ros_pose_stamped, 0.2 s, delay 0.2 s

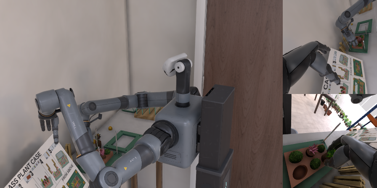R 480 146 79, 1 0 -100, -64 77 0, 26, tips 18 24 124, 25 67 125, 6 66 125, -14 42 57. L 450 399 333, 1 -1 -100, -76 64 -1, 96, tips 17 13 122, 29 -106 123, 6 -107 125, -18 -107 121. Camera -452 1290 1015, 44 -81 -39, -88 -47 -3
right_pose: {position: {x: 0.4797, y: 0.1463, z: 0.0790}, orientation: {x: -0.341, y: 0.940, z: -0.002, w: 0.002}}
right_gripper: {position: 0.0258}
right_thumb: {thumb_x: 0.0177, thumb_y: 0.0240, thumb_z: 0.1236}
right_index: {index_x: 0.0253, index_y: 0.0670, index_z: 0.1248}
right_middle: {middle_x: 0.0056, middle_y: 0.0657, middle_z: 0.1253}
right_ring: {ring_x: -0.0135, ring_y: 0.0424, ring_z: 0.0570}
left_pose: {position: {x: 0.4499, y: 0.3995, z: 0.3328}, orientation: {x: -0.422, y: 0.907, z: -0.004, w: 0.002}}
left_gripper: {position: 0.0960}
left_thumb: {thumb_x: 0.0169, thumb_y: 0.0127, thumb_z: 0.1219}
left_index: {index_x: 0.0291, index_y: -0.1060, index_z: 0.1235}
left_middle: {middle_x: 0.0056, middle_y: -0.1069, middle_z: 0.1246}
left_ring: {ring_x: -0.0180, ring_y: -0.1070, ring_z: 0.1210}

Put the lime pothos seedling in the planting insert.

right_pose: {position: {x: 0.4790, y: 0.1460, z: 0.0608}, orientation: {x: -0.341, y: 0.940, z: -0.001, w: 0.002}}
right_gripper: {position: 0.0110}
right_thumb: {thumb_x: 0.0187, thumb_y: 0.0340, thumb_z: 0.1216}
right_index: {index_x: 0.0254, index_y: 0.0622, index_z: 0.1238}
right_middle: {middle_x: 0.0056, middle_y: 0.0608, middle_z: 0.1238}
right_ring: {ring_x: -0.0134, ring_y: 0.0425, ring_z: 0.0577}
